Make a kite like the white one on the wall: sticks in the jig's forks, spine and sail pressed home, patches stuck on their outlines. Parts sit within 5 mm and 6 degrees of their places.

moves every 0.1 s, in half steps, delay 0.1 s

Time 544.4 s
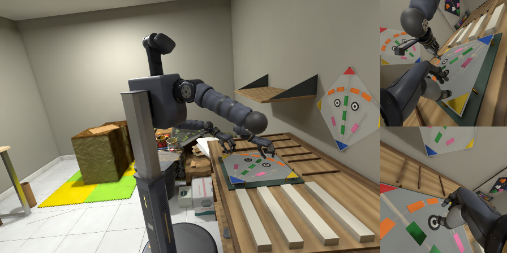C515 R599622494523597489588474459015t515525625i515568625m507543574r490540566l479539560e562554434 L551624528528593475431537562021t515475626i524439626m506439625r490460566l479461560e454581595

hold
Lt500498500
hold
hold
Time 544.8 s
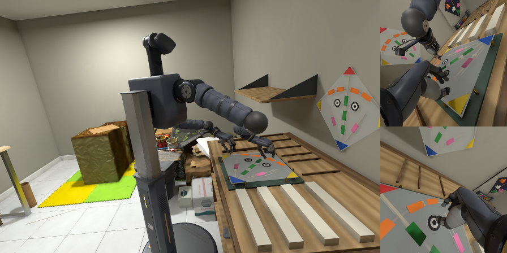C515 R599622494523597489587474459015t515525625i515568625m507543574r490540566l479539560e562554434 L551623528528593475431537562014t515468625i524439626m506439625r490460566l479461560e454581595

R497500499
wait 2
R500500500
hold
Re495508499
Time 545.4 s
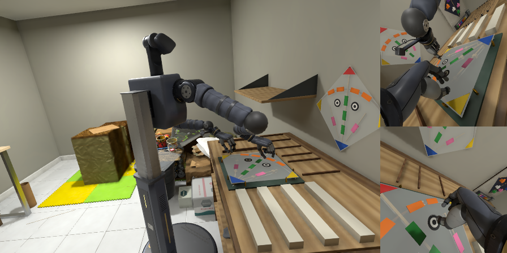C515 R599622493523597489587474459015t515525625i515568625m507543574r490540566l479539560e562554434 L551623528528593475431537562014t515468625i524439626m506439625r490460566l479461560e454581595

Re480524493
R498500501e462542487
Re452552489
Re446556490
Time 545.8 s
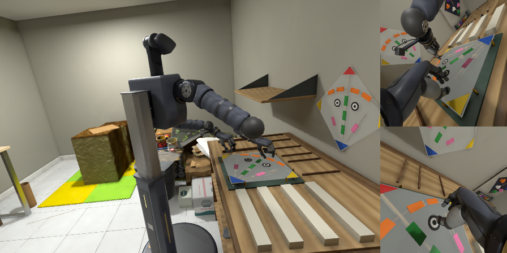C515 R599622494523597489588475459015t515525625i515568625m507543574r490540566l479539560e558558432 L551623528528593475431537562014t515467625i524439626m506439625r490460566l479461560e454581595

Re441558495
Re437560500
Re432560507
Re429560514
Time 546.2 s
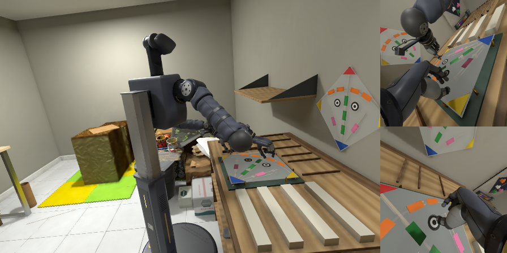C515 R599622494523597489588475459015t515525625i515568625m507543574r490540566l479539560e545570431 L551623528528593475431537562014t515467625i524439626m506439625r490460566l479461560e454581595

Re429558521
Re427556526
R500500500e427554534
Re427552541
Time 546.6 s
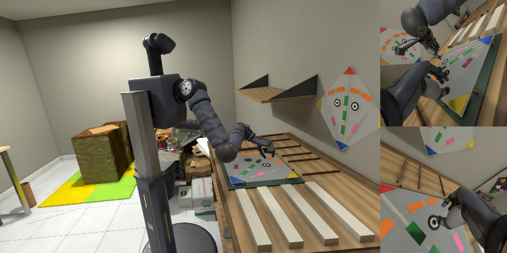C515 R599622493523597489588475459015t515525625i515568625m507543574r490540566l479539560e526586438 L551623528528593475431537562014t515467625i524439626m506439625r490460566l479461560e454581595

Re429550549
Re429544556
Re430540562
Re434534569
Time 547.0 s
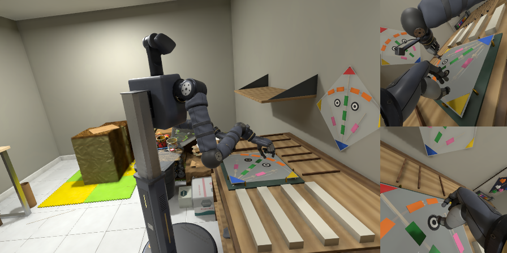C515 R599622494523597489588475459015t515525625i515568625m507543574r490540566l479539560e515593446 L551623528528593475431537562014t515467625i524439626m506439625r490460566l479461560e454581595

R499496498t500496500i500504500e444526566 L498496501t500504500i500496500m500497500
R497478495499498498500t500488500i500512500e476510526 L497476502t500512500i500488500m500488500
R495460484500494500500t500480500i500520500e500496484 L492456510500498500500t500520500i500480500m500480500
R489458453501480502500e488478435 L470452536502492503500t500524500i500476500m500476500
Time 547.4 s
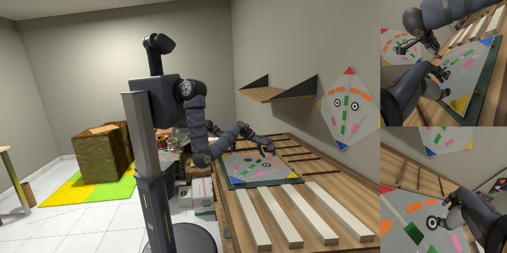C515 R598619493523597489588474460027t515518625i515576626m507543574r490540566l479539560e505598457 L551620529528593475431538562028t515475625i524432626m506431625r490460566l479461560e454581596

R478464420500468504500e456456398 L447460564503486505500
R469466400499458503500e441428368 L429468581504482507500
R468464394499454503500i500501500 L423470587504482507500
R467466392500454504500 L425472590504482507500
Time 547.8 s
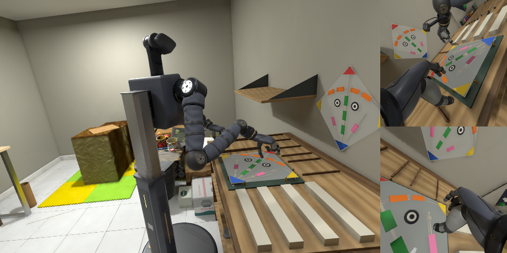C515 R593611476523597495596477483046t515505625i515589625m507543574r490540566l479539560e498589438 L539612543527594480423533555069t515495625i524411626m506411625r490460566l479461560e442580604

R470468394501456506500e437362381 L431472587504482507500
R473472400501458506500e439372415 L437476579504484507500
R474474404500460504500e445384442 L444478570503486505500
R475474410500462504500e452424473 L453482558503488505500
